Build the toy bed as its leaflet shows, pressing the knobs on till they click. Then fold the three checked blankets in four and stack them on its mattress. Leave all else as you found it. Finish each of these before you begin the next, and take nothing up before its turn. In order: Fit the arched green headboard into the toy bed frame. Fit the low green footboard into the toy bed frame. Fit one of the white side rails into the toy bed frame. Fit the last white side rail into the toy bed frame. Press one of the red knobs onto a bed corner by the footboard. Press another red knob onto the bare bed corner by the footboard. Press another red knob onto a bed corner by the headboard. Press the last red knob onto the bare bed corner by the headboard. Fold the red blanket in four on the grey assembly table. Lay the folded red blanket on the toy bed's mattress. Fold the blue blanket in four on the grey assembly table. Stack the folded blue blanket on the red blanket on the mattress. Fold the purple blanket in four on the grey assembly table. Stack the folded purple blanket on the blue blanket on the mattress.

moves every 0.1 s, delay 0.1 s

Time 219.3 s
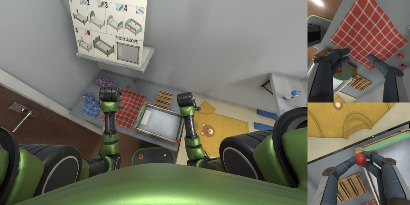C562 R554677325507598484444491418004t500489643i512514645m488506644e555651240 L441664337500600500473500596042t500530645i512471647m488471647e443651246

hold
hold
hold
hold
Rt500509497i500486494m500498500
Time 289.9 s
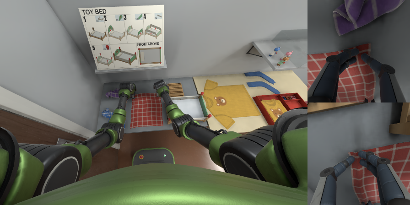C563 R512721386500600499503499400009t500481646i512507648m488508647e542645290 L455721382500600498519502598006t500513645i512493647m488489646e448648280

Rm500494500 Lt500495500i500505500m500504500
Rm500493499 Lt500495500i500505500m500504500
Rt500508497i500493497m500493496 Lt500495500m500504501
Rt500516494i500487495m500487493 Lt500494500m500504501
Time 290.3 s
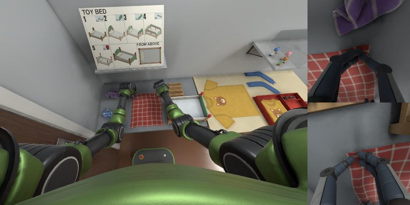C562 R512721386500600499503499400006t500481645i512505646m488505648e541645290 L455721382500600498519502598000t500509646i512497647m488493646e448648280

R501500500500500500500t500521490i500483492m500486491 Lt500494499m500505500
Rt500516493m500489494 Lt500497499i500503499m500502499
Ri500489495m500490495 Lt500490495i500509496m500508496
Rt500511495 Lt500483490i500515492m500513493
R500499499t500497504i500503503m500503503 Lt500478487i500519490m500517492
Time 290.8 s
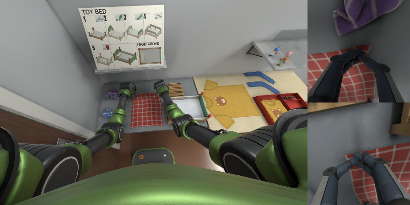C563 R513721386500600499503499400000t500492642i512497644m488497643e541645290 L455720382500600498519502598000t500506646i512497648m488496647e448648280

Ri500507503m500507503 Lm500515492
Rt500499503
Rt500502501i500501501m500500501 L501499499
Rt500504501
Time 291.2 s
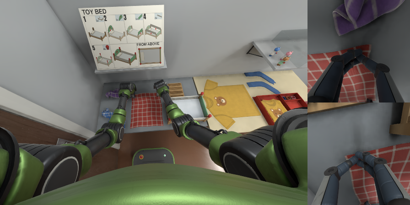C563 R513721386500600499503499400000t500490645i512501646m488502646e542645290 L455721381500600498519502598000t500502644i512500646m488499646e448648280

hold
Rt500505500
Rt500507499
Rt500505497i500496498m500496498 L500499499
R500499497500500498500t500513493i500490495m500490495 L500497498
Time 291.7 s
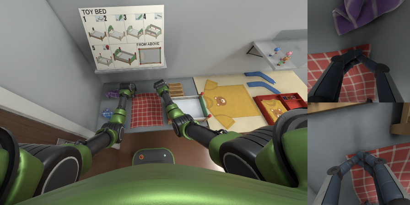C563 R512720387500600499503499400000t500493647i512502647m488502647e542645290 L455721381500600498519502598000t500502644i512500646m488499645e448648280

R500496496501500496500t500520488i500484491m500484491 L500494497500500499500
R500491495503500493500t500522488i500483491m500483491 L500490496501500497500
R499487494504500490500 L500487495501500496500
R499485494505499489500t500519489 L500486495501500495500
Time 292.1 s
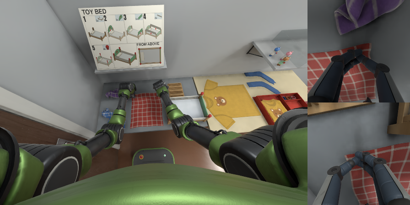C563 R513719385504600500503500400000t500497644i512500646m488500646e541646288 L455719381501600499519501598000t500502644i512500646m488499645e448649279

R499486494504499489500 L500486495501500496500
R500488494504499491500t500498501i500504500m500504500 L500488496501500496500t500502501i500497500m500498501
R500491495503500492500 L500490497
R500494497 Lt500500501
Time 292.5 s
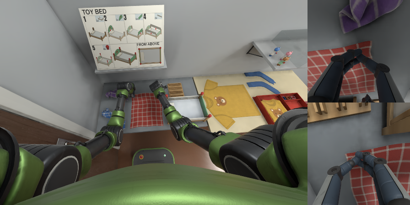C563 R513715384515599505505504400000t500495645i512502647m488502646e540647286 L456715380506600500519499598000t500504645i512498647m488498646e448650276

R500496498t500509496i500494497m500494497 Lt500497499i500502499m500502499
Lt500498499i500501499m500501499
Rt500504499i500497499m500497499 Lt500501500i500500499m500500499
Rt500500501i500499500m500499500 Lt500501500
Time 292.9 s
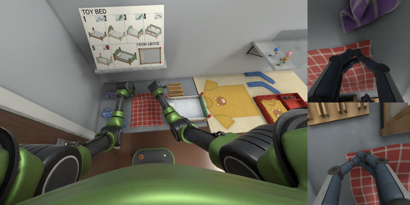C563 R513714384518598506504505400000t500497645i512503646m488503646e539647285 L455714380507600500519499598000t500504645i512496646m488496646e447650276

Ri500500499m500499500 Lt500500499
Rt500499500i500501500m500501500 Lt500498499i500502499m500502499
Rt500499500 Lt500497499
hold
Rt500500499i500499500m500499500
Rt500501499 Lt500499500m500502500
Rm500499499 Lm500501500
Rt500502500i500498499m500498499 Li500501500
Lt500500499
hold
Rt500501500i500499500m500499500
Rt500500499 Lt500498499
Ri500500499m500499500 Li500502499m500502499
Rt500499500i500500499
Rt500501499i500499499m500499499
Rt500503500i500498500m500498499
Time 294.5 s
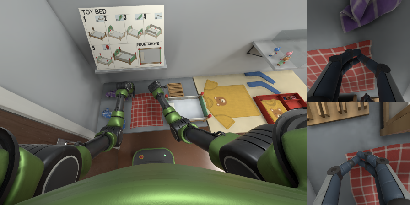C563 R513714384518598506504505400000t500496645i512504646m488504646e539647285 L455714380507600500519499598000t500504644i512497646m488497646e447650276

hold
Rt500502500 Lt500499500i500501500m500501500
Rt500491501i500509501m500509501 Lt500510502i500490502m500490502
R500499500500499501500t500470502i500526502m500527502 Lt500530503i500473503m500472503
R500499500500499502500t500458501i500540501m500540501 Lt500542501i500460501m500460501
R500499500499499503500t500464499i500533499 L501499499500500501500t500535499i500467499
R500499500499498503500i500524498m500523498 Li500477498m500477498
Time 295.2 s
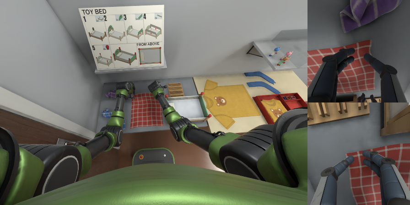C563 R512714384518598506505505400034t500473648i512524649m488524649e539647285 L455714380507600500519499598036t500528648i512476649m488475649e447650276

R499499500498498504500 L501499499500500502500m500489498
R499499501498498505500 L501499499500499502500i500494499
R499499501497498505500
R499499501497497506500m500501500 L501499499499499502500
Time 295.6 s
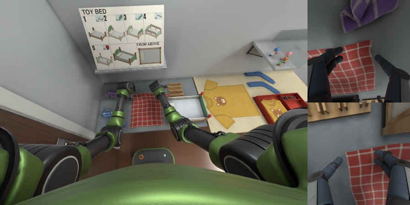C563 R512714384514599505507504400078t500452645i512547647m488546647e540647285 L456714379505600500519499598078t500548645i512454647m488453647e448650276

R499500500497497506500 L501500499499500502500
R499501500497497506500 L501501499499500503500
R499502501498497506500 L501502499
R499503501498497505500 L501503499500499502500
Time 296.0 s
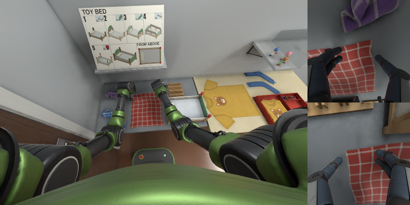C563 R511715384508600502509501400079t500451645i512547647m488547647e541647286 L456714379503600499518500598079t500549645i512452647m488453647e448650276

R498503501498497505500 L501503499500499502500
R498504500498498504500 L501504499
R499504500498498504500 L501504499499500502500
R500505499 L500505499
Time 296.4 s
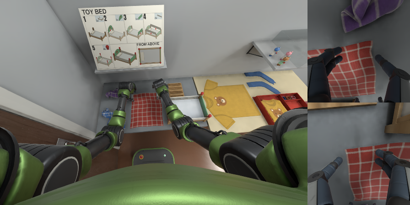C563 R511716385503600500513499401079t500451645i512547647m488547647e542646287 L456716379501600499517501598079t500549645i512452647m488453647e448650276

R500505500499499502500 L500505500
R500506499 L501506499
R500505499 L501506499
R500506499 L501506499
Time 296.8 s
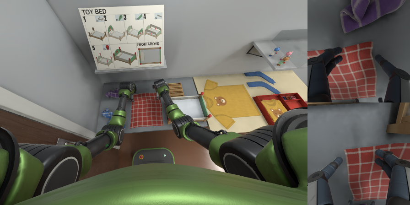C563 R510718385500600498514498401079t500451645i512547647m488547647e542646288 L456717379500600498518502598079t500549645i512452647m488453647e449649277

R500505499 L500505499
R500505499 L500505499
R500504499 L500504499
R500503499 L500504499
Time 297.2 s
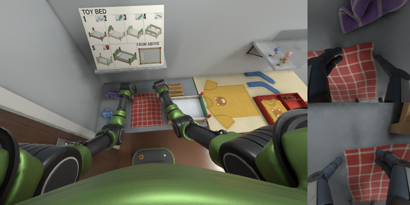C563 R510719385500600498514498401079t500451645i512547647m488547647e542646289 L456719379500600498518502598079t500549645i512452647m488453647e449649278

R500503499 L500503499
hold
L500501499
hold
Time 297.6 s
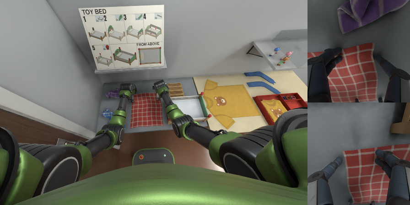C563 R510721385500600498514498401079t500451645i512547647m488547647e542646289 L456721379500600498518502598079t500549645i512452647m488453647e449649278

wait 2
Rt500509500i500492500m500492500 L500500498t500491500i500508500m500508500
R501500498t500512500i500489500m500488500 Lt500488500i500511500m500512500
R501500497t500512500i500489500 L500500497t500488500i500512500m500512500
R501500496499500500500t500512500i500488500m500488500 L500500496t500488500i500512500m500512500
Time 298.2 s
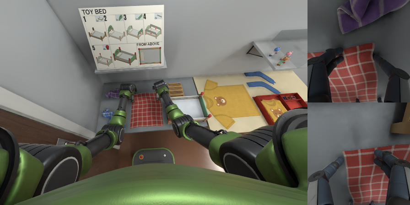C563 R510721385500600498514498401067t500457645i512542647m488542647e542646289 L456721379500600498518502598068t500543645i512457647m488458647e449649278

Rt500505499i500496499m500497499 L500500496t500495500i500504500m500503500
R500500496t500513497i500489498m500490498 L500500496t500486497i500510498m500510498
Rt500521494i500483496m500484496 Lt500478494i500517496m500516496
R500500497t500522494i500483496m500483496 L500500497t500477494i500518496m500518496
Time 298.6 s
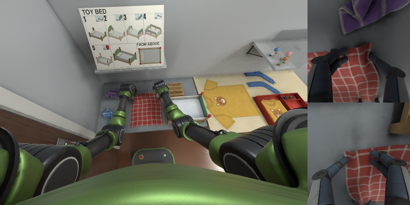C563 R511721384500600497514497401048t500467645i512534646m488532646e542646289 L456721379500600498518502598050t500534645i512466647m488468646e449649277

R501499497t500517495i500486497m500486497 L500499497t500484495i500516497m500514497
R501499496t500487505i500508503m500509503 Lt500494500i500508500m500507500
Rt500482506 L499499496499500500500t500518506i500488504m500487504
R501499497 Li500486503m500485504
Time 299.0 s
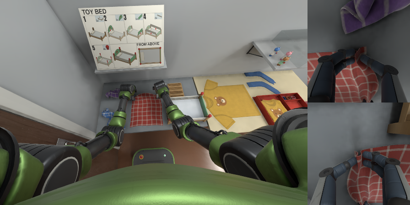C563 R511721383500600497514497401014t500487640i512518643m488517643e542646288 L456721378500600498518502598009t500511639i512484643m488485643e449650276

hold
Rt500496501 Lt500511502
R500500499t500497501 Lt500509501
R500500499499500500500t500497501 Lt500509501
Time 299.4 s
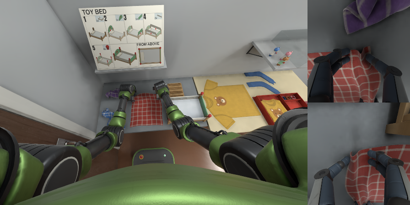C562 R511721383500600497514497401042t500470645i512529647m488529647e542647288 L455721377500600497518503598038t500526645i512471646m488471647e448650276

Lt500509501
Rt500497500
hold
R500500500500500500500t500497500 L500500500t500507502
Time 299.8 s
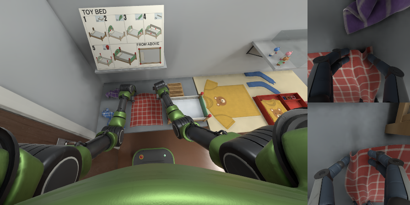C562 R511721383500600497514497401043t500470645i512530647m488530647e542647288 L455721377500600497518503598043t500530645i512470646m488471647e448650277

hold
hold
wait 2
R500499499t500504500i500495500m500495500 L500501499t500497500i500504500m500505500
R501500498 L500502498t500495500
